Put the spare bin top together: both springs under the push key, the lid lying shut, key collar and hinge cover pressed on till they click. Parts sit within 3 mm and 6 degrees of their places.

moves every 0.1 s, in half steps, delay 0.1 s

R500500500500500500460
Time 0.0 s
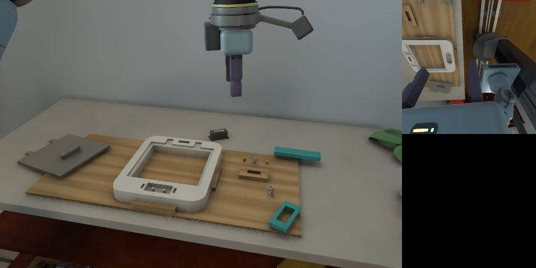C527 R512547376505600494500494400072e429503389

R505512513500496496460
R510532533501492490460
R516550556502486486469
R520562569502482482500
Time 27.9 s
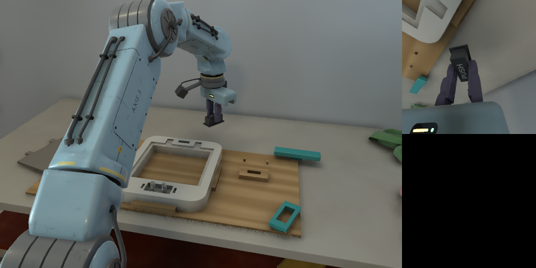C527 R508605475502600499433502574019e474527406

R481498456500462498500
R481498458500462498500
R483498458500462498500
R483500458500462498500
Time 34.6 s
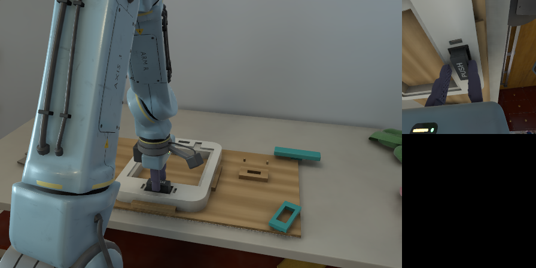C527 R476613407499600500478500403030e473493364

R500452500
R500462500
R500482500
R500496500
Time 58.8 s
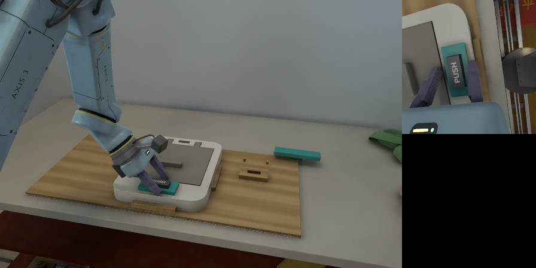C527 R478615405558580486477499403048e453502374

R504466498
R529464513
R559470533500502498500
R584482544498502498500e532516502
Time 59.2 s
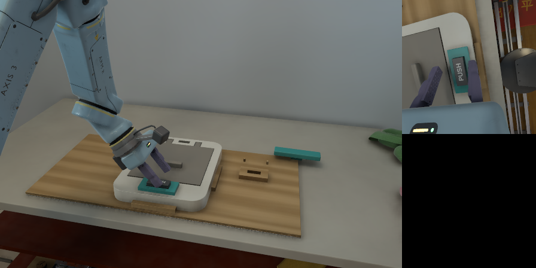C527 R482608407558580486477499403048e451499370

R593490549498500496500e545528511
R595498549
R595498551500500496500
R597498551500502496500
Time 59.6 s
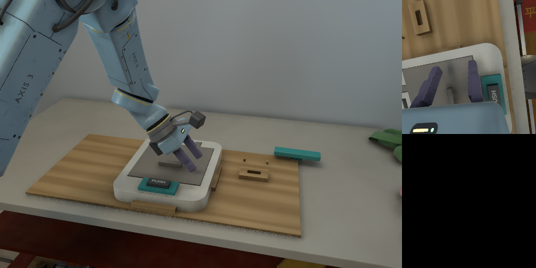C527 R501606417560579484476499403048e461506373

R599498554498500496500
R597500553498500496500
R595500551e543550527
R595498551500500496500e543554527
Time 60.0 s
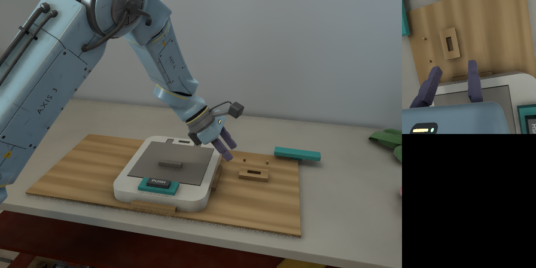C527 R523606428561577483475499403048e470516379

R597498551500500496500e539558531
R593498553500500496500e536564534
R595500551498500496500
R595500549498500496500
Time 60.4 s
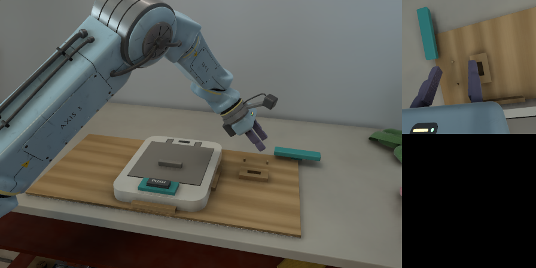C527 R543605439563576482474499403048e478529386

R585500548500500496500
R568502540500500496500
R549506528
R524506515
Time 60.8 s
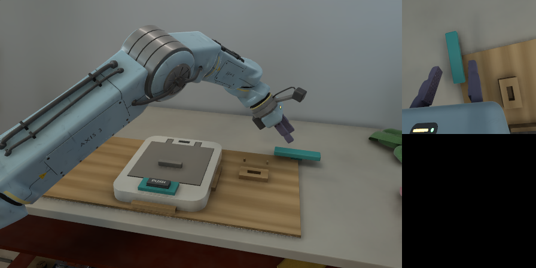C527 R560606447564574481474498403048e482545394

hold
hold
R500500500
R502502500500500500493
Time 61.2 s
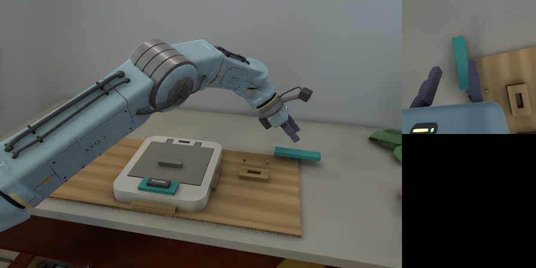C527 R562606448565574482474499403048e483546395

R504518502
R506538505502500500500
R509548505
R512544501
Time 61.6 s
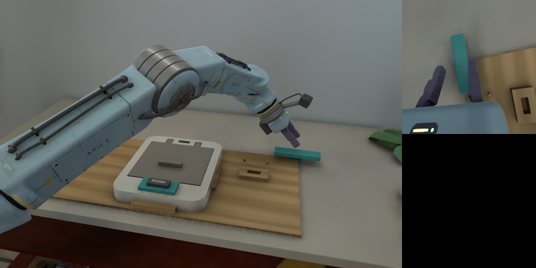C527 R564613449564574482474499403041e484551396

R512538501
R512530501
R508518501
hold
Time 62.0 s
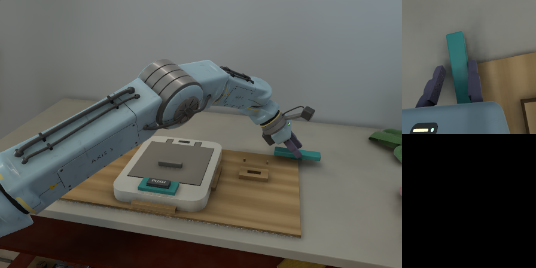C527 R566619449564574482474499403041e485556397

hold
R500498500500500500460
hold
hold
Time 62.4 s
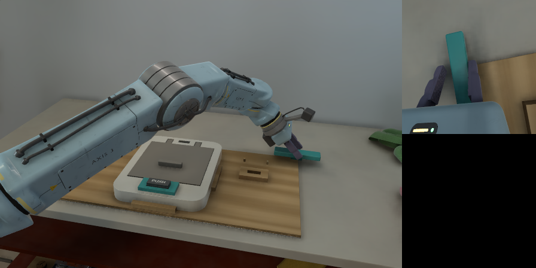C527 R566619449564574482474499403030e485556397

hold
hold
hold
R500498500
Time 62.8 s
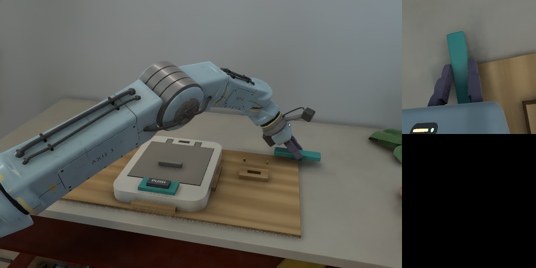C527 R566619449564574482474499403027e485556397

R500480500
R500458500e499480492
R498464500e501484492
R500488500
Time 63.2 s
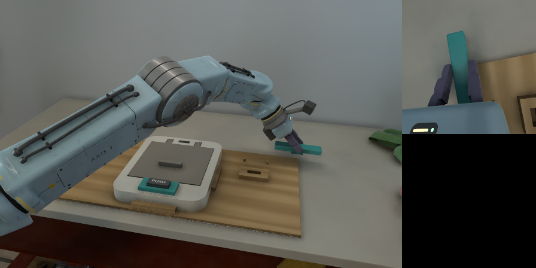C527 R566613449564574483474500403027e485553396

hold
hold
R498474500
R490450501
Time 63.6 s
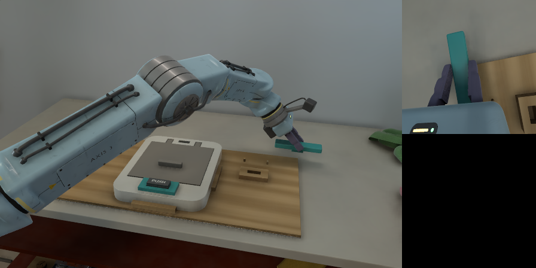C527 R566611449564574482474499403027e485552396

R455446505
R420466511502500502500
R402484513502498504500
R398494513e464442494
